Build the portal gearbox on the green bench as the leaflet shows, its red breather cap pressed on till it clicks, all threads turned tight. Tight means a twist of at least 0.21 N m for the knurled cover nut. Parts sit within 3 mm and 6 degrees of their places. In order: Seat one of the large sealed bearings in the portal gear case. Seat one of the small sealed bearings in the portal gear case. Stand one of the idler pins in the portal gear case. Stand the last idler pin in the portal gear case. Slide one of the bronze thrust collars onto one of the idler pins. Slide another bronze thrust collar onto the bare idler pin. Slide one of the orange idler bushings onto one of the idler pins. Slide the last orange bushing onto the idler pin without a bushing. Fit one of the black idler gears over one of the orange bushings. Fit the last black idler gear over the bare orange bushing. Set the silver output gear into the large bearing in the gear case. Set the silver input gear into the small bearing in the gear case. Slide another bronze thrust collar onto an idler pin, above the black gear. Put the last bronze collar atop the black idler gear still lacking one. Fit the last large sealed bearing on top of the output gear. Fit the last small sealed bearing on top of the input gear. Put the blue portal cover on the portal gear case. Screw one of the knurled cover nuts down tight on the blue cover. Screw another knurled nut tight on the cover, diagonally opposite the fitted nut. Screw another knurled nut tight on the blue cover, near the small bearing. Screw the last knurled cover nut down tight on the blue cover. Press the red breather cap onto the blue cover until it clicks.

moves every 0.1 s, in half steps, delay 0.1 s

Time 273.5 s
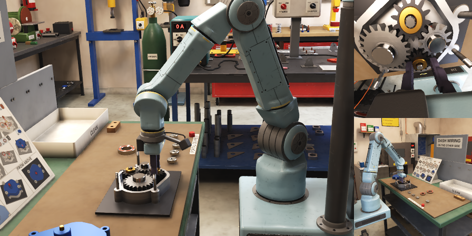C517 R482626522500600500513500599032e541518526

hold
R500492498
R500478498
R500456498
R500436500
R500424500
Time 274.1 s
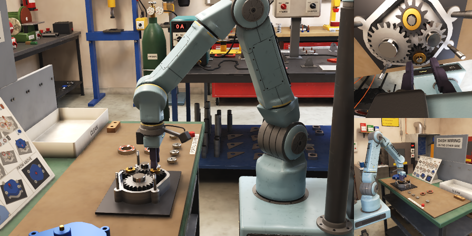C517 R482617521500600500513500599032e546515529

R500424500
R500424500
R502424500
R502424500
R500426500
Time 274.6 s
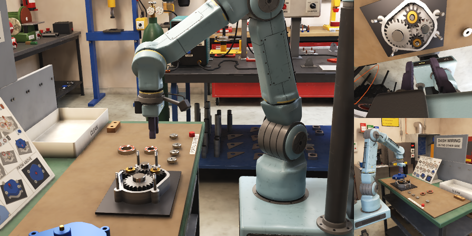C517 R482596521500600500513500599032e556512536

R500424500
R498424502
R493434514
R486450533500500498540
R477492557
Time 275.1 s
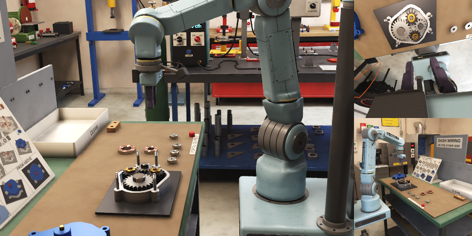C517 R481577525500600500513500599032e560511540

R466532576500500500500
R462556584
R464562586
R464562586
R462564586
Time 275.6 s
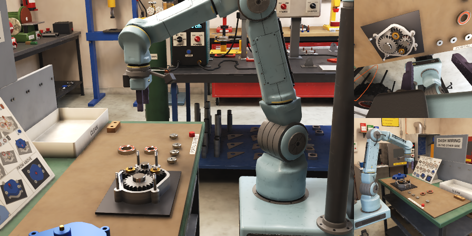C517 R471590547500600500513500599072e548513538

R462564586
R464562586
R464560584
R462562586
R462564586
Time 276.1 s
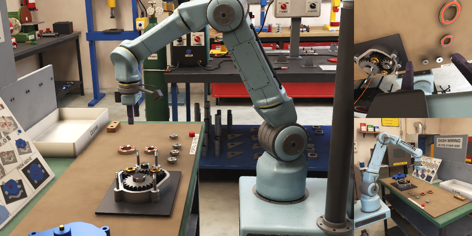C517 R461607570501600500513500599072e529521541

R464562584
R466562580
R469560570
R480558543
R491556518
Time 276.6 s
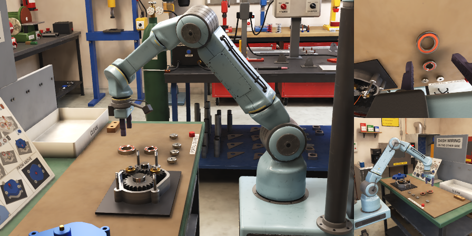C517 R453624589500600499513501599072e512531550

R496540504
R498522500
hold
hold
hold
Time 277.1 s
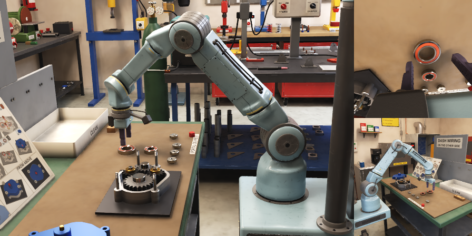C517 R453630590500600500513500599072e509534551

R500518498e488510493
R500536498e480516495
R498540500
R500532504
R500520502
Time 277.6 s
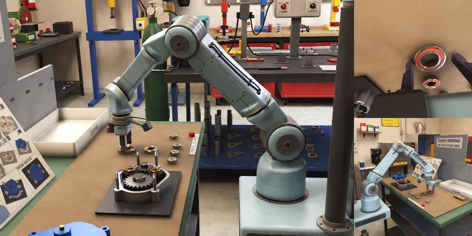C517 R453638590500600500513500599072e505537551

R500510502
hold
R500502502
R500500500500500500460
R500500500500500500460
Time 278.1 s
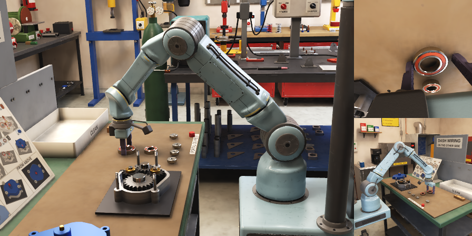C517 R453639590500600500513500599071e505538552

R500500500500500500460
R500500500500500500460
R500500500500500500490
R500500500500500500490
R500500500500500500490
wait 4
R500472500
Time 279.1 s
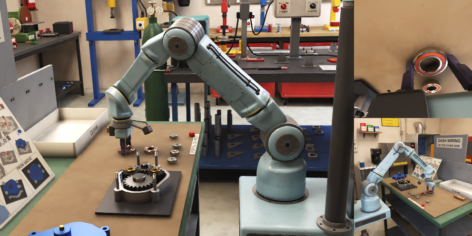C517 R453639590500600500513500599061e505538552

R502444500
R502426498
R502426492
R505434476
R510444455
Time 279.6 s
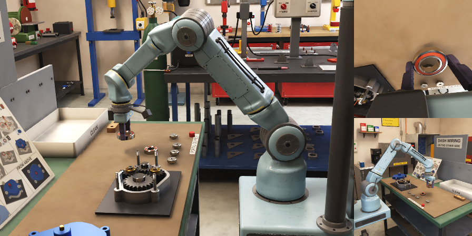C517 R453622588500600500513500599061e513530549

R515464427
R520482409
R521490399
R521492397
R523492393e538484452
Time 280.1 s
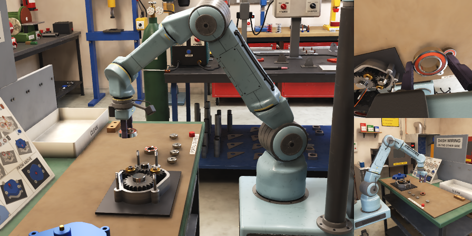C517 R458616564500600500513500599061e524523538

R523492397
R521494397
R523494395
R523492395
R523492395
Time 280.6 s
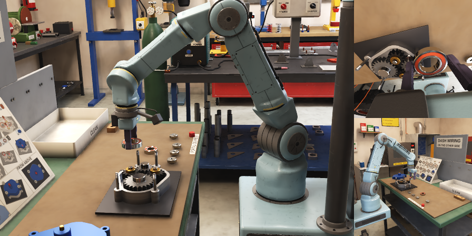C517 R465614535500600500513500599061e534520528

R521494397
R521494397
R521496401
R520504415
R511524445
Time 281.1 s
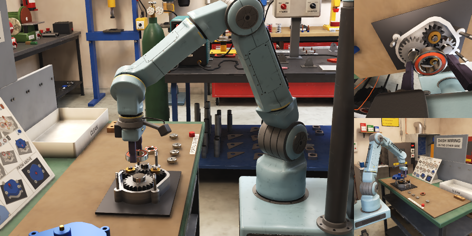C517 R471613508500600500513500599061e539520520

R503540478e487514473
R500536496
R502522500
hold
hold
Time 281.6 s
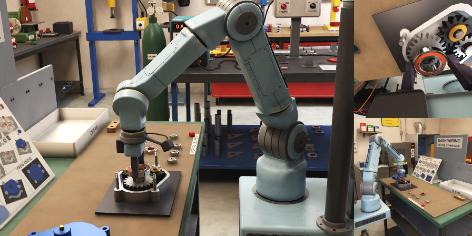C517 R471621505500600500513500599061e537522516

hold
R498500500
R498502500
R498506498
R500508500
R500508500
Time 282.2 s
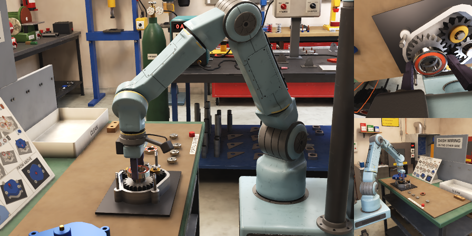C517 R471622505500600500513500599061e536522515

R500508500
R500508500
R500508500
R500508500
R500508500
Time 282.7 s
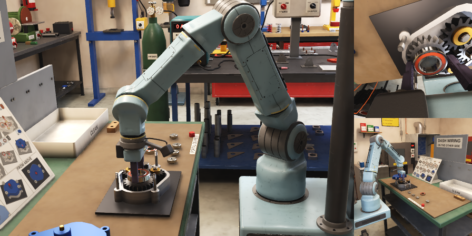C517 R471624505500600500513500599061e535523514

R500508500
R500508500
R500506500
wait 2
R500502500
R500502500500500500510
R500500500500500500506
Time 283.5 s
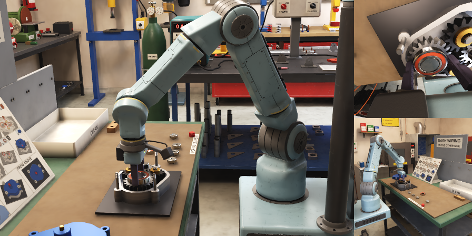C517 R471625505500600500513500599061e534524514

hold
hold
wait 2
R500492500
R500482498
R500458498
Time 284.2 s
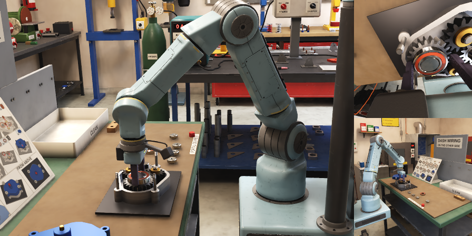C517 R471624505500600500513500599068e535523515

R500438498
R502428500
R502428500
R500426500
R500426500
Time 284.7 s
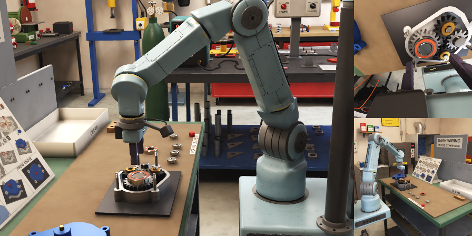C517 R471607505500600500513500599068e543518520

R500426500
R500426500
R500428502
R500430508
R502448532
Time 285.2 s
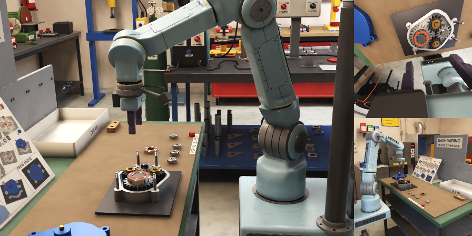C517 R471586505500600500513500599068e548515526

R501472558500500500491
R502504580
R504532590
R505542596
R505544598
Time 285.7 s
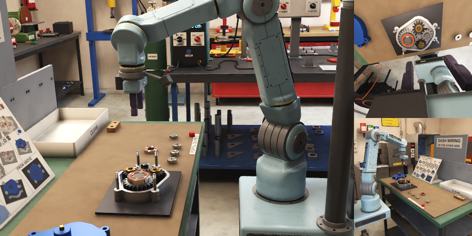C517 R472585524500600500513500599059e550513533

R503546596502500500500e490502510
R503546598e484504507
R502544594
R505544598
R505544598
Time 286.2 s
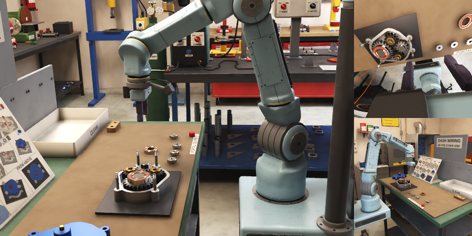C517 R473598551500600500513500599059e545514537

R505544596
R503546598
R502544594
R504544592
R504548586
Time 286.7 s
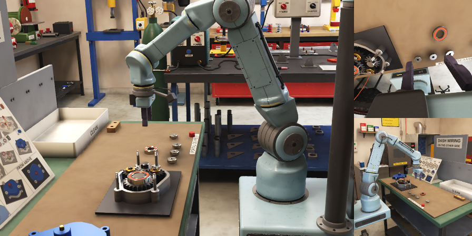C517 R474610577500600500513500599059e534518543

R501554560
R500560532
R501562514
R500556504e464520500
R500538500
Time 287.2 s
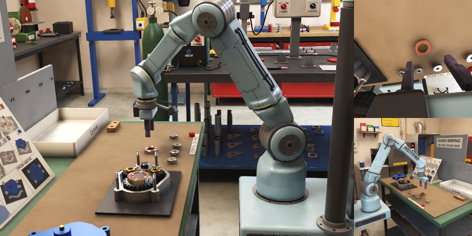C517 R474626589500600500513500599059e522524547

R500520498
hold
R500502500
hold
hold
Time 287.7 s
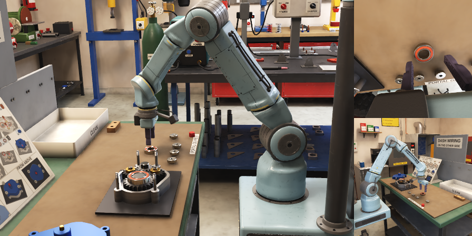C517 R474630589500600500513500599059e520525547

R498518498
R498536498
R498540502
R500532504
R502522504
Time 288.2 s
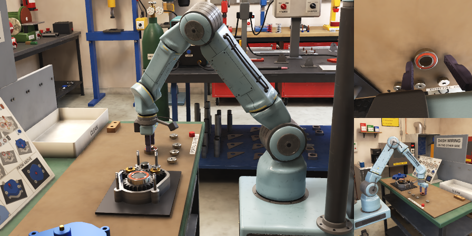C517 R474638589500600500513500599059e516528549

R500510502
R502504502
hold
R500500502
R500498500500500500460
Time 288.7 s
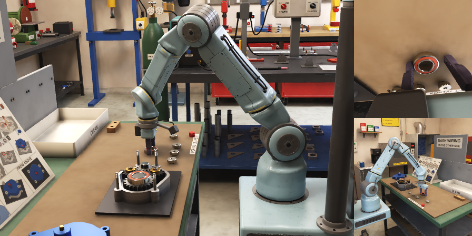C517 R474639589500600500513500599059e515529549

R500500500500500500460
R500500500500500500460
R500500500500500500460
R500500500500500500490
R500500500500500500490
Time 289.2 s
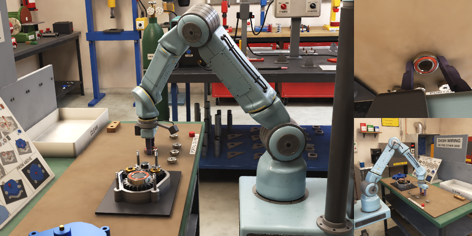C517 R474639589500600500513500599046e515529549

R500500500500500500490
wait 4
R500472496
R500442490
R501434474
R500440454
R499452428
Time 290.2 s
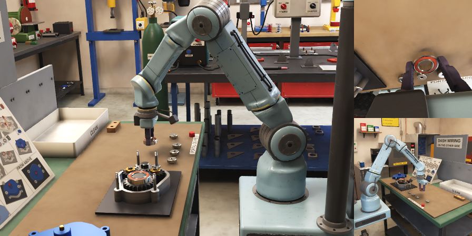C517 R474626584500600500513500599046e524523545

R500462406
R499468394
R501470394e542484456
R499470394
R499470390
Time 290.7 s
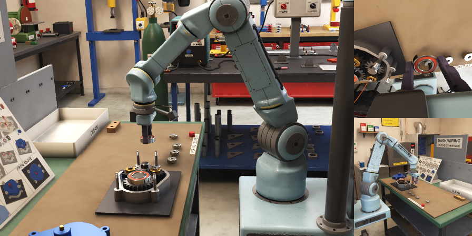C517 R474617556500600501513499599046e537518533

R499470394
R499472396498498498500
R499486404
R500504418
R500530452
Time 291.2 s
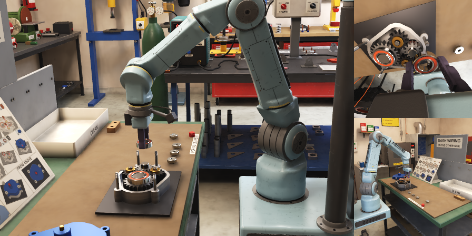C517 R474612530501600500512500599046e542517526

R499546484
R500540500
R500522500
R500508500
hold
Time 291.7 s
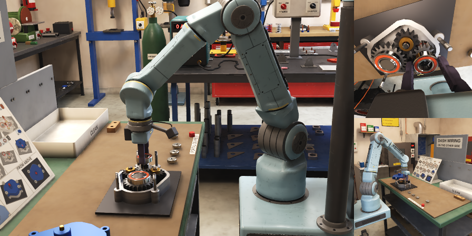C517 R474620527501600500512500599046e538519524

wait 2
R500502500
R502504500
R502506500
R502506500
R500508500
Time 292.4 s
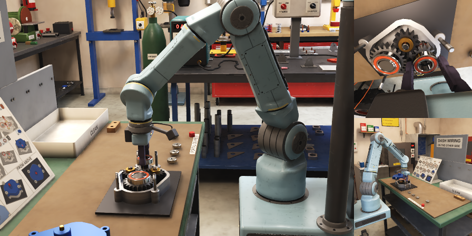C517 R474622527501600500512500599046e538519523

R500508500
R500508500
R500510500
R500510500
R500508500
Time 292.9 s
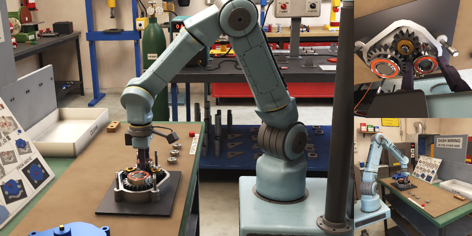C517 R474624527501600500512500599046e536520523

R502508500
R500510500
R500508500
R500500500
hold
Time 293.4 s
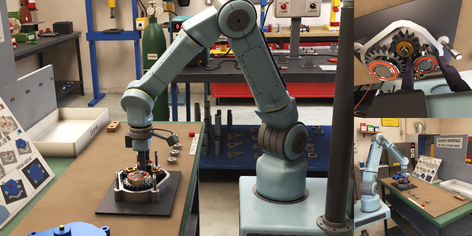C517 R474625527501600500512500599046e535520522

hold
hold
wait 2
R500500500500500500510
R500500500500500500506
hold
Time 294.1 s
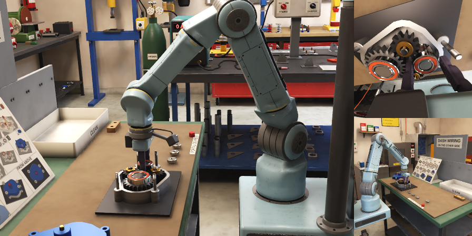C517 R474625527501600500512500599056e535520522

hold
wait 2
R500492498
R500480496
R500456498
R500436500
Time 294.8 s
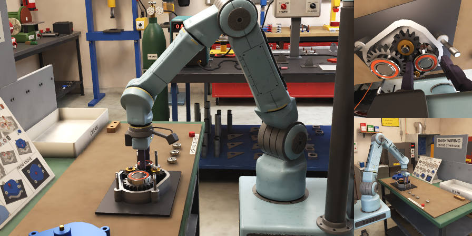C517 R474622527501600500512500599052e538519524

R500424502
R500424500
R500424500
R502426500
R500424500
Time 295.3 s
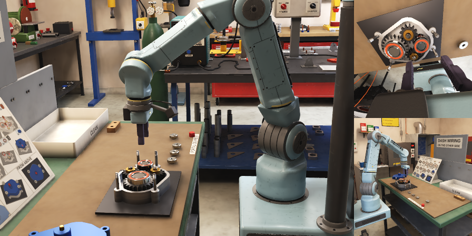C517 R474602527500600500512500599052e548514530

R500424498
R498426494500500500500
R493432488500502500500
R480452467500510500500
R467480443500518500500
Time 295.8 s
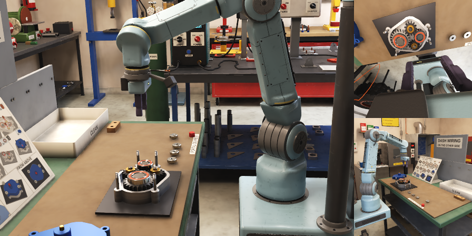C517 R473582525500600500514500599052e552513532

R458510426500528500500e459522444
R456528422498536500500
R456534422498538500500
R456534426500536500500
R456536424500536500500
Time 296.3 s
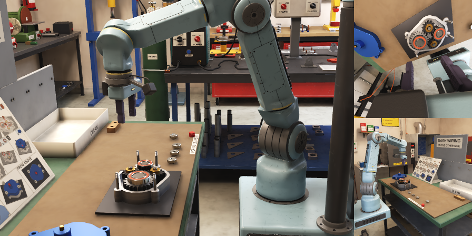C517 R462586505500600500542500591052e540521516

R456536422500538500500
R456534424498538500500
R456534424498536500500
R454534424500538502500
R456536422500538502500
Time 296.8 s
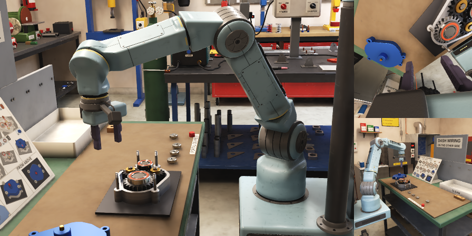C517 R450596484501600501571499570052e527534500

R458534426498536500500e457566444
R456534426498536500500e454572448
R456534424500538502500
R457532428500536502500
R459532434498532500500
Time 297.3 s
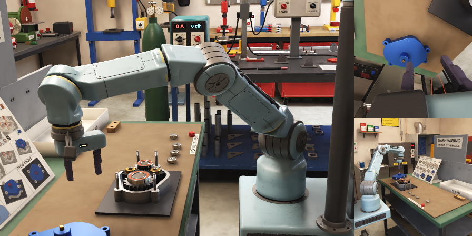C517 R438605463500600501592499540052e514555487

R463534440498528500500
R476538459498518502500
R487548479
R494542494
R496526498
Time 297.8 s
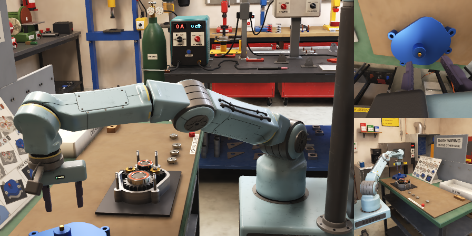C517 R431616452500600500597500524052e506569484

R500510500
hold
R500500500
hold
hold
R500504500
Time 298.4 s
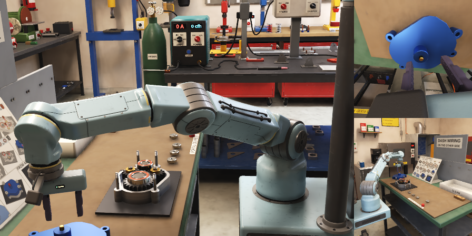C517 R431618451500600500597500524052e506569484

R498508498
R496510496
R496510496
R498510496
R498510496
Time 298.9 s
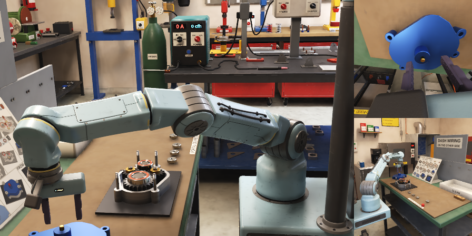C517 R430621451500600500597500524052e505571484

R498510498
R498512498
R498512498
R500512498
R500510500
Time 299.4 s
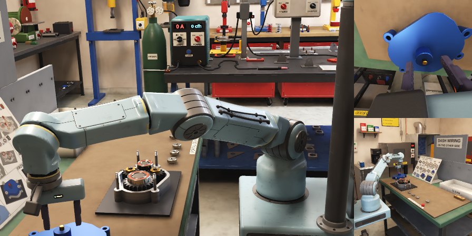C517 R430624450500600500597500524052e505573483

R502510500
R502512502
R502512500
R502510500
R502512500
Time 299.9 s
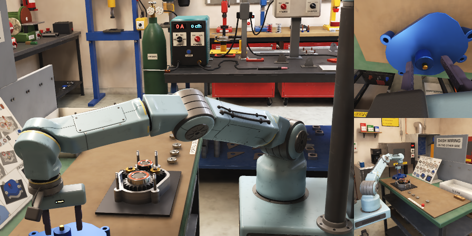C517 R430627450500600500597500524052e506573482

R502512500
R500512500
R500512500
R502510500
R504508502
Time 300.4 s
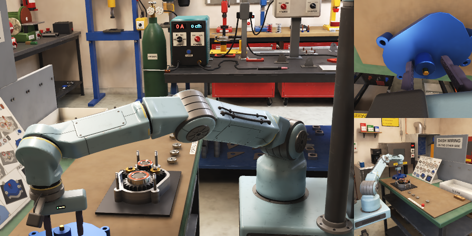C517 R431630450500600500597500524052e506573482

R504504502
hold
hold
R500500500500500498460
R500500500500500498460
